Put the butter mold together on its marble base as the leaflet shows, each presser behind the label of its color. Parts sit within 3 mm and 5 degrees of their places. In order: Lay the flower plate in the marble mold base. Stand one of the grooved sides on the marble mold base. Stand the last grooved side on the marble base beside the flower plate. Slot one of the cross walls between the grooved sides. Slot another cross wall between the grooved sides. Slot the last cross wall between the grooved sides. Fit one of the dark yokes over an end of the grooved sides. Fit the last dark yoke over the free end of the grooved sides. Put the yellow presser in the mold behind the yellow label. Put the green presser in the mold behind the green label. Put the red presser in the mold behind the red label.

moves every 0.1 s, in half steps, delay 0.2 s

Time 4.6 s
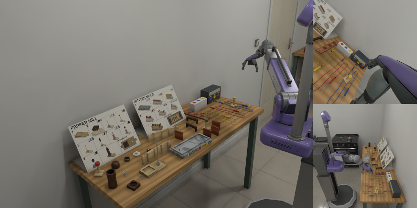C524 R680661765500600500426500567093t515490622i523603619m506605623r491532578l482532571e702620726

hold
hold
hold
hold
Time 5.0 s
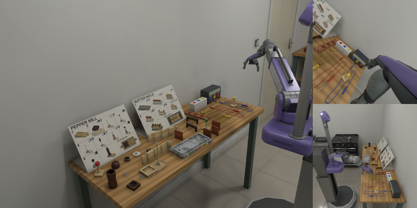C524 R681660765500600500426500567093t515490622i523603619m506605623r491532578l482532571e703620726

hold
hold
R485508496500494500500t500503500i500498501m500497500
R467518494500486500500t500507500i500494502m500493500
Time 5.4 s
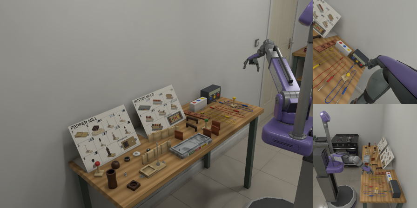C524 R681660766500600500426500567093t515490622i523603619m506605623r491532578l482532571e703620726

R445532492503478500500t500510500i500492503m500491500
R427542488503472500500t500510500i500490503m500490500
R415548484506470501500t500510500i500490502m500489500
R410554483510468503500t500505500i500498500m500498500l501500499
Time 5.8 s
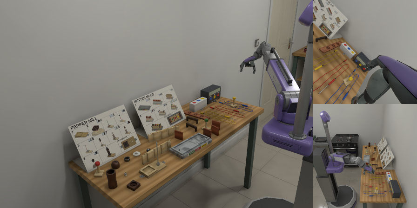C524 R672666764500600501418499558083t515499622i523596621m506597623r491532578l482532571e698624727

R407556483513468505500t501517499i500493501m500492499r500499496l501500497
R407556483515470504500t500499500i500497500m500498500r500500499l500501500
R408554482515472504500t500499500m500497500
R408554482515472507500t500505500i500494501m500495500r500500499l501500501
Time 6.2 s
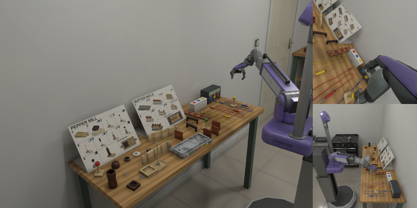C524 R652678761498600508407495536061t516512622i523588623m506588623r491531577l482532569e685634726

R407554483515472507500t500498500i501500500m500499500r500500501l501500501
R407556483515472504500t500498500i500501500m500501500
R408556485515472504500
R407556483513472505500
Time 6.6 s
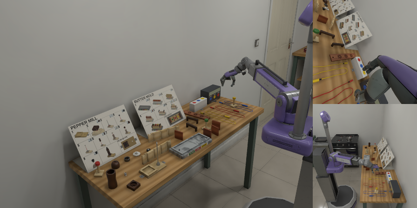C524 R631690758492598518402489515060t515510622i524585623m506585623r491531578l482532570e671646724

R410556483513474505500i500501500
R407556483516474506500
R408556482520480508500
R411554482525486511500
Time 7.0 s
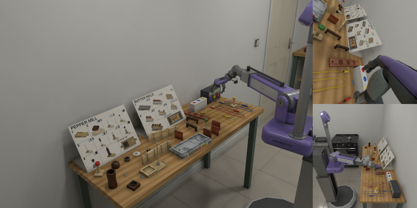C524 R611703754485595526401486493064t515508622i523587623m506587623r491532579l482532570e656658724

R424548483528492515500
R438542483526496513500
R452532488513490505500
R461522493501482494500
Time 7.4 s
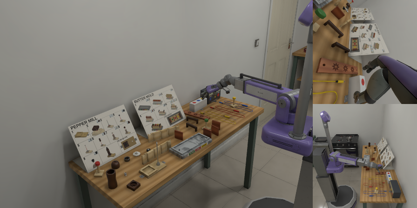C524 R592714751475588541404481481064t515508622i523587623m506587623r491532579l482532570e644671718

R459522497488470484500
R456524497481460474500
R454528501476454470500
R457530501474452467500
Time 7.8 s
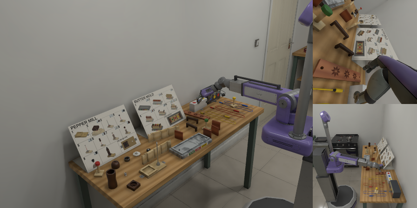C524 R582721749475590535407488464064t515508622i523587623m506587623r491532579l482532570e634675721

R458532503472454468500
R461536501474458470500
R468542500480464475500
R478544501484474482500
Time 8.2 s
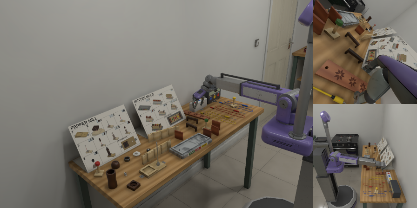C524 R573728749489599510424499435064t515508622i524587623m506587623r491532579l482532570e614676741

R490538500490486490500
R497532500
R502516499
hold
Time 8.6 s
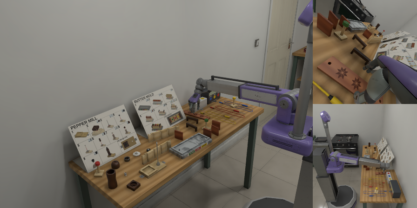C524 R569738748500600500435500424064t515508622i524587623m506587623r491532579l482532570e599684752

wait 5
R504496499
hold
hold
hold
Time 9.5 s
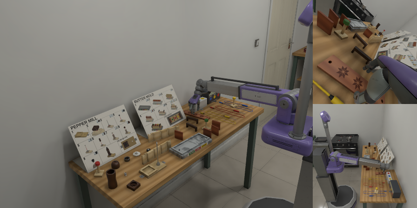C524 R569739748500600500435500424064t515508622i524587623m506587623r491532579l482532570e599686752

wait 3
R503512500
R504528502
R504534502
R503530500
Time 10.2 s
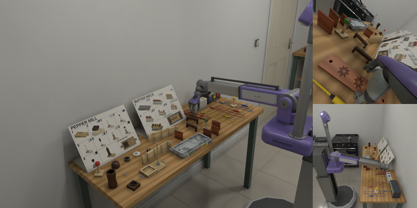C524 R569741748500600500435500424064t515508622i524587623m506587623r491532579l482532570e599687752

R502516499
hold
hold
Rt500502500i500502500m500498500
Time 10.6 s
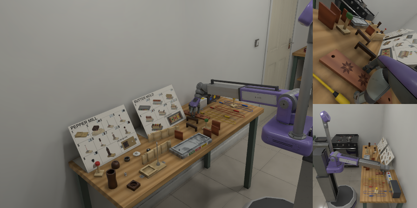C524 R569746749500600500435500424064t515508622i524587623m506587623r491532579l482532570e599692752

Rt500506500i500498500m500495500
Ri500498500
Ri500496500m500495500
Ri500497500m500495500
Ri500496500m500495500
Rt500502500i500497500m501500500
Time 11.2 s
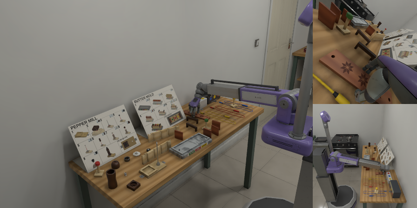C524 R569746749500600500435500424055t515513622i523585623m506582623r491532579l482532570e599692752

Rt500497500i500497500m500501500
Ri500497500
Ri500497500
Ri500497500
Ri500497500
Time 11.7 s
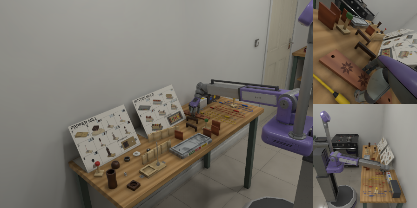C524 R569746749500600500435500424055t515511622i523580623m506581623r491532579l482532570e599692752

Ri500496500
Rt500502500i500499500m500499500
Rt500508499i500498499m500497499r500499498l501500499
Rt500513498i500495499m500494499r500499496l501499497
Rt500514498i499492500m500493499l502499496
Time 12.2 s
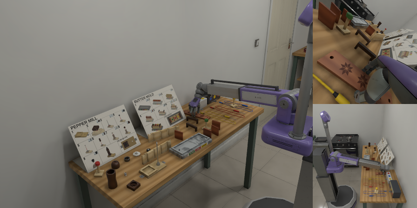C524 R569746749500600500435500424054t515510622i524577623m506581623r491532579l482532570e599692752

Rt501512498i499491499r500499496l502499496
Rt501513498i499489499m500493499r500499496l502500496
Ri499490499r500499496l501499496
Rr500499496l501499496
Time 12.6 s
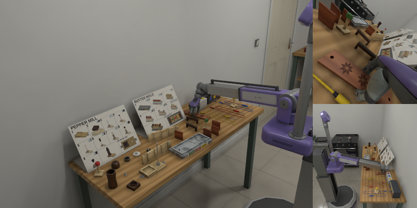C524 R569746749500600500435500424049t515514622i524578623m506578623r492530575l483531565e599692752

R502496499t501514498r500499496l501499496
R502482499r500499496
R503464500r500499496
R503438500r500499496l500501499
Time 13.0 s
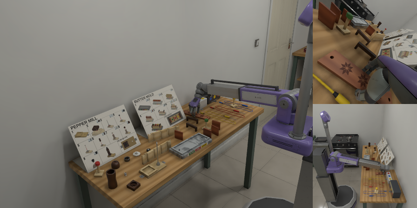C524 R569746749500600500435500424049t515513622i524577623m506578623r492529571l484530561e599692752

R502418499
R501412494500502500500
R500414490500504500500r500500497l500501499
R496428471500512500500
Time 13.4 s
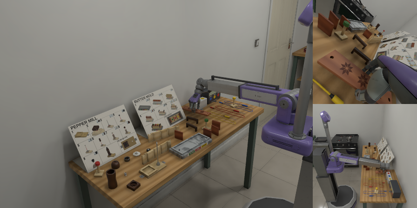C524 R569734749500600500435500424049t515513622i524577623m506578623r492528567l484530558e599682752

R491444450500522500500
R485460424500532500500
R481474405500540500500t502514497r500501498
R481488394500546500500
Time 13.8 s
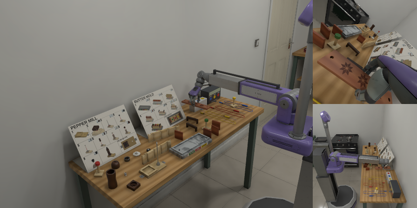C524 R568719743500600500428500430049t515513622i524577623m506578623r492528565l483531557e601668744

R479498392500546503500
R481506394500546503500
R481510394500546500500
R479510392500546500500
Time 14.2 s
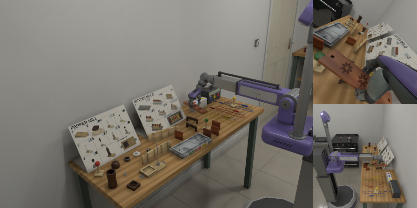C524 R563716721500600500409500458049t516514622i524578623m506578623r492529564l483531556e604666717

R479510392500546503500
R481510394500546503500
R481510394500546500500
R479510392500546500500
